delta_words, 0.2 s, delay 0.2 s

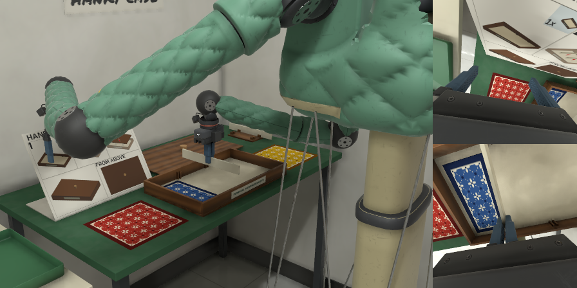R -29 598 1618, 0 100 0, 67 0 75, 5. L -486 518 1463, 0 100 0, 61 0 79, 110. Base. Camera 726, 0 32 95, 100 1 0

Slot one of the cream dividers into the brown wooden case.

R left 17 down 32 away 15 tipnear 2 tipright 2 close 5 L right 0 tipaway 0 B500500500
